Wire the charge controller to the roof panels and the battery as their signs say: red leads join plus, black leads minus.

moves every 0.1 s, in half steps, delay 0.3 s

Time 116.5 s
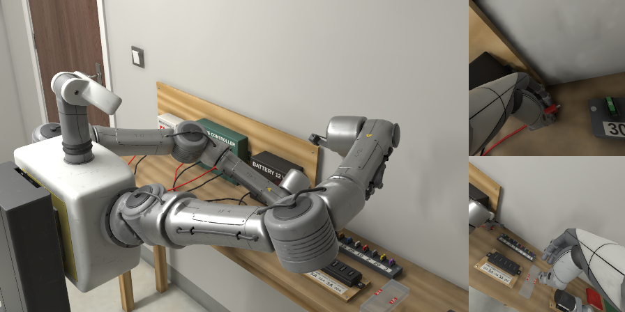C528 R576666517500600500573500569025t515530634i526571635m507571635r489544571e526623419 L561746610506600502472503404015t516466634i525434635m506434636r489457571e465669599

Lt502478492i498508496m500510495r500500497
Lt503470488i498512494m499513494r500500497
Lt503472489i498513495r500500497
Lt503473489m499513494r500500497
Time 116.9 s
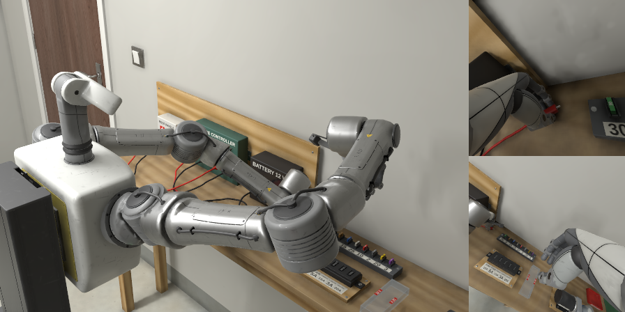C528 R576666517500600500573500569025t515530634i526571635m507571635r489544571e526623420 L561746610506600502472503404012t516465634i526437635m507436635r489457571e465669599

Lt503473489r500500497
L496496499t503474489r500500497
L486490490t503474490r500499497
L476480481t502474490r500499497e495476517
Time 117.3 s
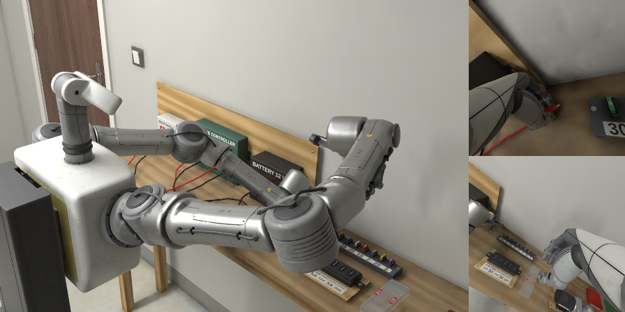C528 R576666517500600500573500569025t515530634i526571635m507571635r489544571e526623419 L561746610506600502472503404010t516463634i526437635m506436635r489457566e465669599

L466470472499500498500t502474490r500499497e496460523
L457462469500498500500t502474490r500499498
L449458470498492501500t502474490
L443458478498486501500t502474490r500498499
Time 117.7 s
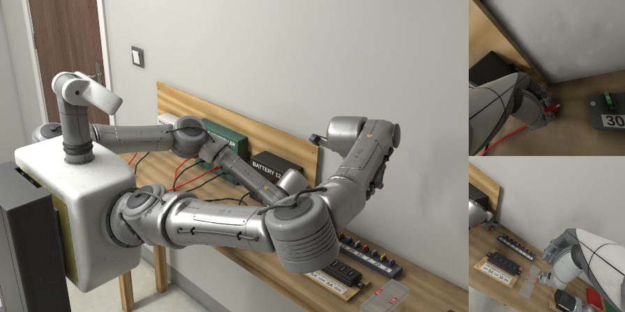C528 R576666517500600500573500569025t515530634i526571635m507571635r489544571e526623419 L558744607507600502472504404010t516463634i526436635m507436635r489456562e464666602

L435458492498476501500t502474490
L427456503496466501500t502474489
L428460513497462503500t502474489i497514495e483468523
L433468520497462503500t502474490
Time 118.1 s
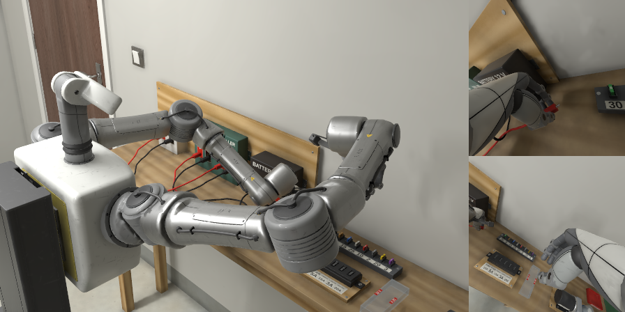C528 R576666517500600500573500569025t515530634i526571635m507571635r489544571e526623419 L547736602507600502479504402010t516463634i526436635m507436635r489454561e461656609

L441478526497462503500t502474490
L446488533497462503500t502474490
L452498537499462503500t502474489
L459502538499464503500t502474489
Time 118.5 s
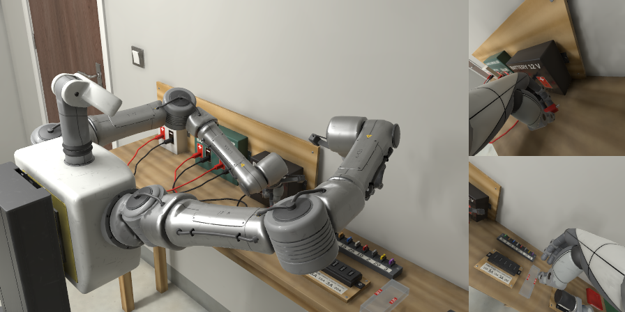C528 R576666517500600500573500569025t515530634i526571635m507571635r489544571e526624420 L533728605507600502506502400010t516463634i525436635m507436635r489453560e456649616

L466506536498470501500t502474489
L472506529498476501500t502474489e495506508
L480504520499482503500t502474489
L486502514500488500500t502474489
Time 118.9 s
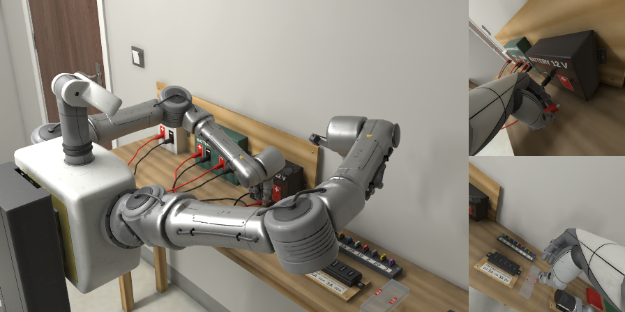C528 R576666517500600500573500569025t515530634i526571635m507571635r489544571e526624420 L524728613506600502533500405010t516463634i525436635m507436635r489453560e453649621

L492502507500494500500t502474489
Lt502474490
Lt502474490
Lt502474489
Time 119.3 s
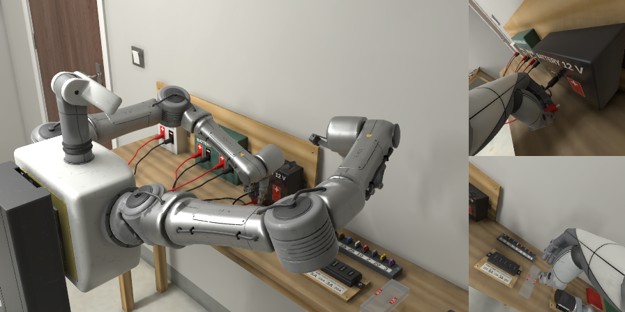C528 R576666517500600500573500569025t515530634i526571635m507571635r489544571e526623419 L521730617505600502544500410010t516463634i525436635m507436635r489453560e451650623

Lt502474489
Lt502474489
Lt501474489
L501500502500496500500t501474489
L506502506500490500500t501474490
L516504509500480500500t501474490
L523508511500474500500t501474489
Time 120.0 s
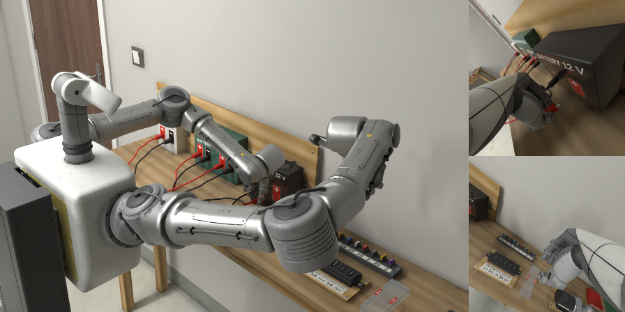C528 R576666517500600500573500569025t515530634i526571635m507571635r489544571e526623419 L521730617505600502544500410010t516463634i525436635m507436635r489453560e451650623

L524508513500472500500t501474489
L519508512500474500500t501474489
L517506511502480499500t501474489
L514504510502486499500t501474490
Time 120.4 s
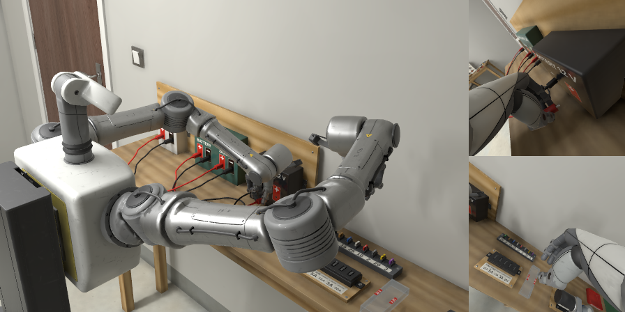C528 R576666517500600500573500569025t515530634i526571635m507571635r489544571e526623419 L525731619504600502555500417010t516463634i525436635m507436635r489453560e455654619

L512500510t501474490
L510498511499496498500t501474490
L509498514t501474489
L509498512t501474489
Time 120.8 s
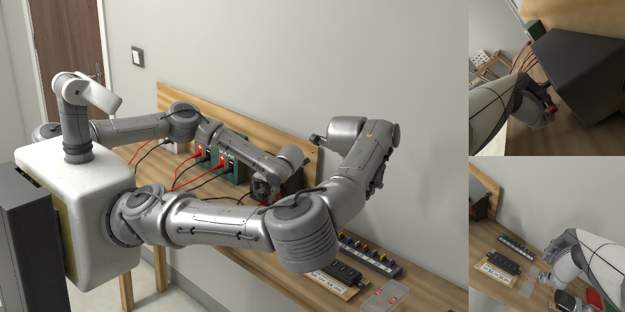C528 R576666517500600500573500569025t515530634i526571635m507571635r489544571e526623419 L529733622503600503568500426010t516463634i525436635m507436635r489453560e460659611

L506498511t501474489
L505498509t501474489
Lt501475490
L499496503502500499500t500475490i498515494
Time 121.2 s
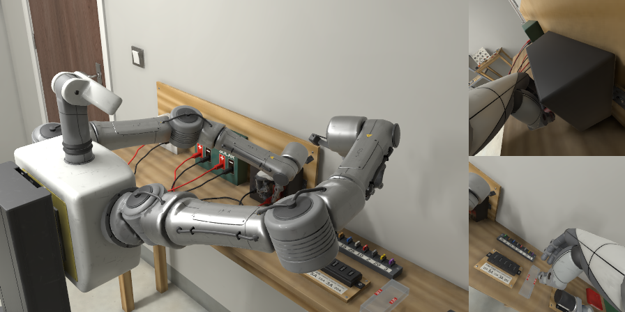C528 R576666517500600500573500569025t515530634i526571635m507571635r489544571e526623419 L532733624503600503569500428010t516463634i525436635m507436635r489453560e462661607

L499498503t500475490
Lt500475490
L499496503t500475490
Lt501469487i497517493m499515493
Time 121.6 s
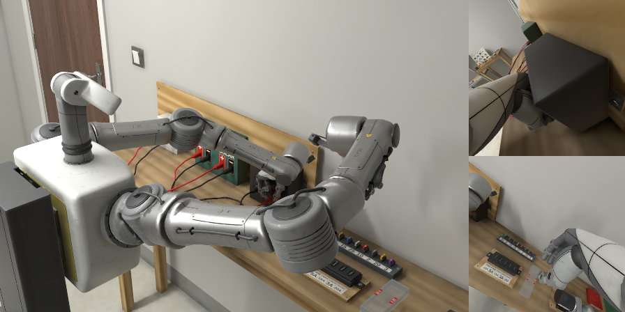C528 R576666517500600500573500569025t515530634i526571635m507571635r489544571e526623419 L533733625503600503569500428010t516463634i525436635m506436635r489453560e463662606

L505496509t505455474i495525487m499523487
L512496515t505453472i495527487m499524487
L514496516t506452471i495527487m499524487
L514496516t507451469i495526487m500525485
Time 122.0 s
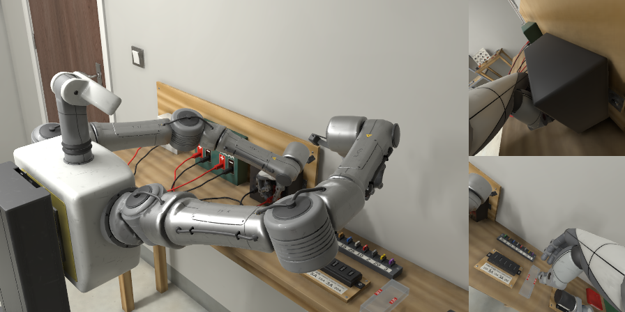C528 R576666517500600500573500569025t515530634i526571635m507571635r489544571e526623420 L533733625503600503569500428010t516463634i526436635m506436635r489453560e463662605

L512496517t507451470i496527487
L510496516t507452470
L503496508t507452470
L494496500t507452470
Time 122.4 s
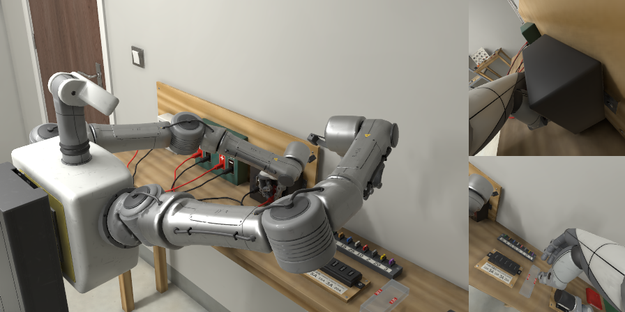C528 R575665517500600500573499569025t515530634i526571635m507571635r489544571e526623420 L534733626504600503569500428009t517462633i525436635m507437635r489453560e464664602

L493496498t507452470
L492496496t507451469
Lt507452470
Lt507452470
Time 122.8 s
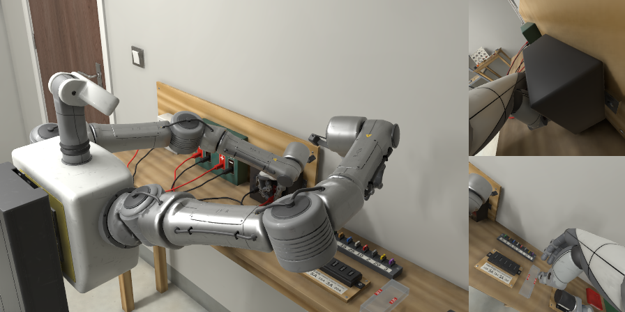C528 R576666517500600500573500569025t515530634i526571635m507571635r489544571e526623420 L534733626505600504569500428009t517462633i526436635m505437635r489453560e463663604

Lt507452470
Lt507452470
L496496499t507452470
L501496504t507452470
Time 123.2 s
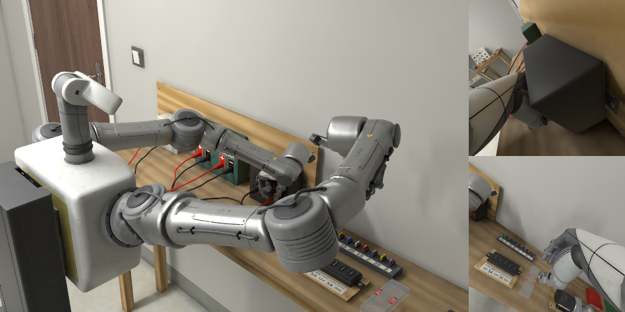C528 R576666517500600500573500569025t515530634i526571635m507571635r489544571e526623419 L534733626504600504569500428009t517462633i526436635m506437635r489453560e463662606

L505496509t508451470
L502496506t508452470
L496496501t505461480i496521491m500520489
L496496499t501486495i498507497m500507497e502494495
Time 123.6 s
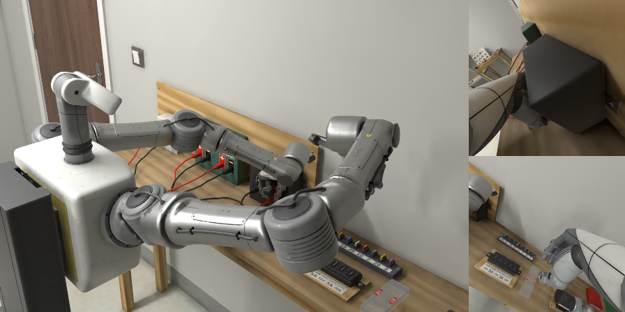C528 R576665517500600500573500569025t515530634i526571635m507571635r489544571e526623419 L534733626504600504569500428009t517462633i526436635m506437635r489453560e463663605

Lt500500499i499500500m501500500e505496490
L496496499t500501500i499499500m501499500
Lm501500500
L496496499i500499500m500500499
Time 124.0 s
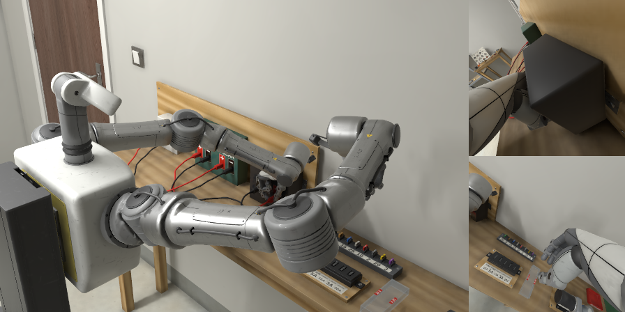C528 R576666517500600500573500569025t515530634i526571635m507571635r489544571e526623420 L534733626504600504569500428011t516463634i526436636m504436635r489453560e463662605

Lt500502499i501497499m500498499
Lt499506499i500494499m500493499r500501503
L496492499t499507500i500493499m501493500r500501505
L490478497t499507501i500493500m501496501r500501506
L483464495500502500500i500495500r500502508
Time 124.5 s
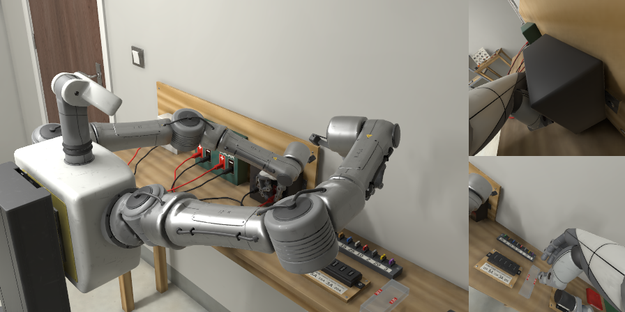C528 R576666517500600500573500569025t515530634i526571635m507571635r489544571e526624419 L534733626504600504569500428015t516465634i526433636m505434635r489453560e463662605

L470450498500510500500t500497500i499500500m501501500r500502506
L453446504498518501500t501484496i499507499m500506497r500501501e463442562
L439450514499528503500t500498501i500500501m500501500r500500501e449420565
L429456522499534503500t499503501i500501501m500499501e439420567
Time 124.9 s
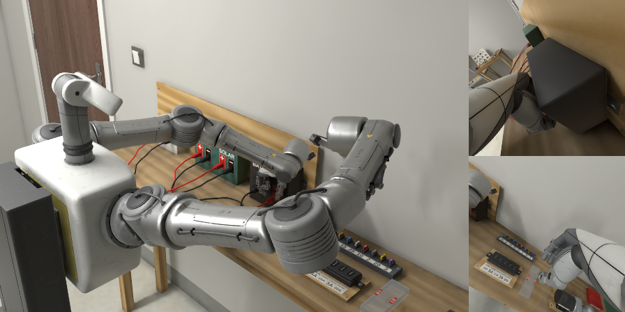C528 R576666517500600500573500569025t515530634i526571635m507571635r489544571e526624419 L533729625504600504569500427030t515473634i526425635m506427636r489455568e462658608

L425460523499536503500t499507502i500499501e431436568
L428460524499538503500i500502500e429446562
L428462524499538503500
L428462524499536503500
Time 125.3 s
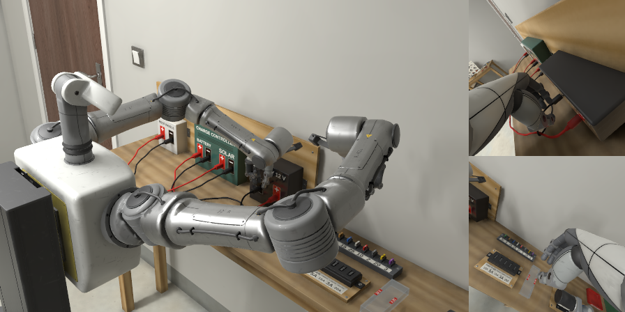C528 R576666517500600500573500569025t515530634i526571635m507571635r489544571e526624419 L522719628504600503553501415023t516468634i526427635m506429635r489456571e450642623

L428462524499536503500
L428462524499536503500
L428462524499536503500
L430464523499536503500t500502500i500498500m500498500
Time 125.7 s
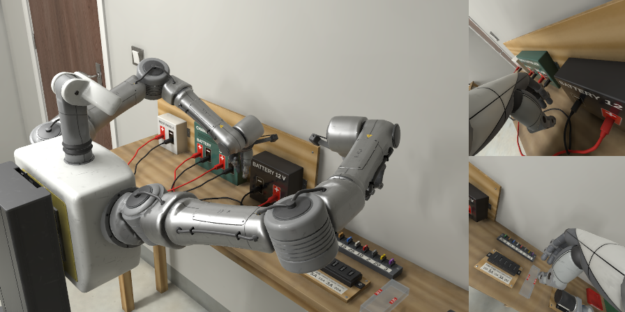C528 R576666517500600500573500569025t515530634i526571635m507571635r489544571e526623419 L507711633504600502528501404025t515470634i525429635m507429635r489456571e433631637

L430464525499536503500t499505500i500494500m500494500e404474529
L430464525499536503500t499508500i500491500m500491500e398476524
L430464525501536502500t498510500i500490500m500490500e395482521
L430466525501536502500t498510500i500490500m500490500e391486516
